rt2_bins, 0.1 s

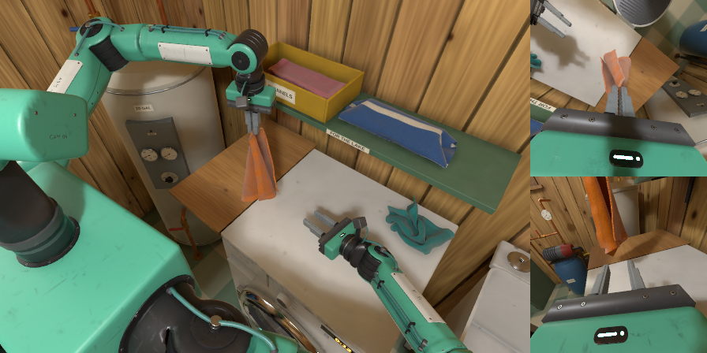R 513 -205 170, 28 94 -18, 96 -28 -1, 33. L 543 7 388, 1 1 -100, -26 97 0, 4. Base. Camera 52 -377 899, 54 39 -75, 56 -83 -3

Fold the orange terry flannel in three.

0 128 128 128 128 128 128 179 128 128 128 128 128 128 245 128 128 128
